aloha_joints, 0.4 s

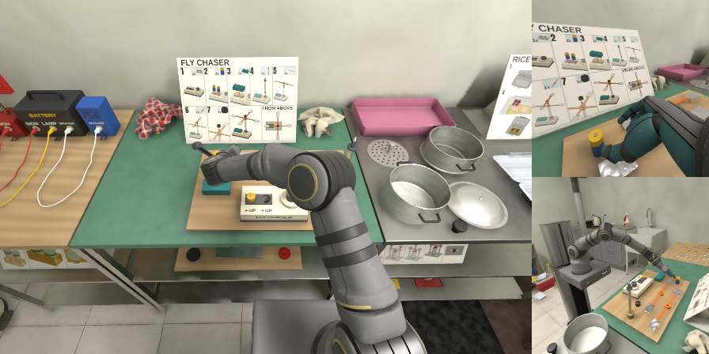R joints -15 55 32 82 72 -49 -8, 615 304 85, 52 48 -71, 67 -74 0, 28, tips 13 12 104, 12 67 105, 5 37 62. Torso joints 550. Base. Head 1 50. Camera 17 160 697, 64 1 -77, 1 -100 0
[-0.256, 0.968, 0.566, 1.431, 1.254, -0.850, -0.146, 0.34, 0.013, 0.012, 0.104, 0.012, 0.067, 0.105, 0.005, 0.037, 0.062, 0.550, 0.000, 0.000, 0.000, 0.010, 0.880]

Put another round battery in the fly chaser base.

[-0.303, 1.073, 0.556, 1.277, 1.269, -0.846, -0.205, 0.34, 0.012, 0.011, 0.104, 0.012, 0.067, 0.105, 0.005, 0.037, 0.062, 0.550, 0.000, 0.000, 0.000, 0.009, 0.880]
